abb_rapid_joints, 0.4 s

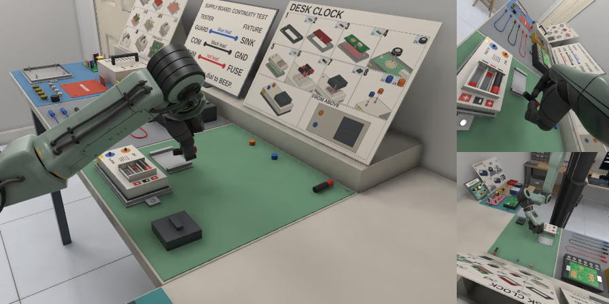R joints -42 9 112 44 -100 -76, 317 418 60, 11 25 -96, -65 75 12, 2, tips 22 39 128, 25 67 131, 8 54 76, -13 50 68. Torso joints 661. Base. Camera 712 -220 439, -38 80 -45, 90 43 0
MoveAbsJ [-42.4,9.3,111.6,44.2,-99.9,-75.7], vmax, fine, tool0;
g_MoveTo 1.9;
Set_thumb [22.3,39.4,128.2];
Set_index [24.5,67.2,130.7];
Set_middle [8.0,53.7,76.5];
Set_ring [-13.5,50.4,68.2];
Set_torso [660.8];
Set_base [0.0,0.0,0.0];

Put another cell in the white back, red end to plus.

MoveAbsJ [-44.9,1.0,123.8,34.2,-93.1,-60.6], vmax, fine, tool0;
g_MoveTo 0.0;
Set_thumb [23.3,47.0,124.8];
Set_index [25.8,61.2,126.9];
Set_middle [8.0,53.9,76.2];
Set_ring [-13.5,50.5,67.8];
Set_base [0.1,0.0,0.0];
